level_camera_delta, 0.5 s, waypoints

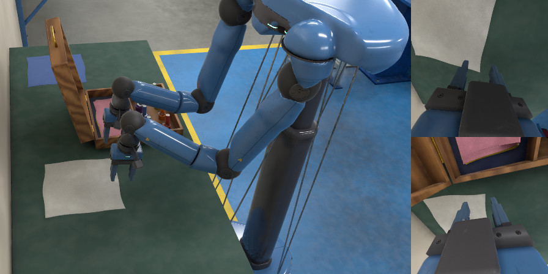R -210 1074 1231, -14 99 -4, 95 15 28, 50. L -157 1074 1049, -14 99 -4, 95 15 28, 50. Base. Camera 1162, 7 64 77, 99 -11 0

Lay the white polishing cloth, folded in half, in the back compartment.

R440524447501502491500 L436524446502503490500 B500500500
